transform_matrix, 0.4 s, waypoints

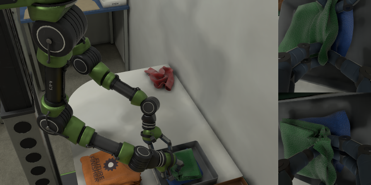R 434 -332 61, 42 5 -90, -91 0 -43, 4, tips 0 -10 142, 12 10 144, -12 11 144. L 435 -235 64, 43 -58 -69, -85 -1 -52, 2, tips 0 10 142, 12 -11 145, -12 -8 144. Base. Camera 61 -1000 1152, 23 72 -65, 95 -30 0
right matrix: 0.017 -0.905 0.425 0.434 -0.999 0.005 0.050 -0.332 -0.048 -0.425 -0.904 0.061; gripper: 0.004; thumb: 0.000 -0.010 0.142; index: 0.012 0.010 0.144; middle: -0.012 0.011 0.144
left matrix: -0.297 -0.852 0.431 0.435 -0.815 -0.009 -0.579 -0.235 0.497 -0.523 -0.692 0.064; gripper: 0.002; thumb: 0.000 0.010 0.142; index: 0.012 -0.011 0.145; middle: -0.012 -0.008 0.144
base: 0.000 0.000 0.000

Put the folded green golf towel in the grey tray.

right matrix: 0.014 -0.907 0.421 0.433 -0.999 0.006 0.048 -0.332 -0.046 -0.421 -0.906 0.064; gripper: 0.019; thumb: 0.000 -0.022 0.145; index: 0.012 0.021 0.147; middle: -0.012 0.021 0.147
left matrix: -0.298 -0.853 0.429 0.434 -0.815 -0.007 -0.580 -0.234 0.497 -0.523 -0.693 0.066; gripper: 0.019; thumb: 0.000 0.022 0.145; index: 0.012 -0.021 0.146; middle: -0.012 -0.021 0.146
